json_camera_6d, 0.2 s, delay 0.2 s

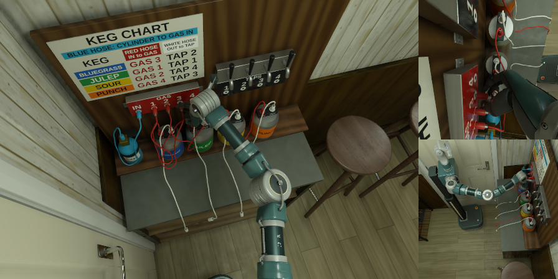R -101 -116 1085, -77 -17 62, 52 40 75, 21, tips 15 29 124, 24 66 126, 7 64 125, -10 41 57, -22 41 52. Base. Camera 2057, 0 -42 -91
{"arm": {"position": [-0.101, -0.116, 1.085], "rotation": [0.371, -0.903, 0.217, 0.523, 0.397, 0.754], "gripper": 0.021, "thumb": [0.015, 0.029, 0.124], "index": [0.024, 0.066, 0.126], "middle": [0.007, 0.064, 0.125], "ring": [-0.010, 0.041, 0.057], "little": [-0.022, 0.041, 0.052]}, "base": [0.000, 0.000, 0.000]}

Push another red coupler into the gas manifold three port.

{"arm": {"position": [-0.097, -0.104, 1.077], "rotation": [0.490, -0.837, 0.244, 0.540, 0.510, 0.669], "gripper": 0.021, "thumb": [0.015, 0.030, 0.124], "index": [0.024, 0.065, 0.125], "middle": [0.006, 0.065, 0.125], "ring": [-0.010, 0.040, 0.062], "little": [-0.021, 0.039, 0.059]}, "base": [0.000, 0.000, 0.000]}
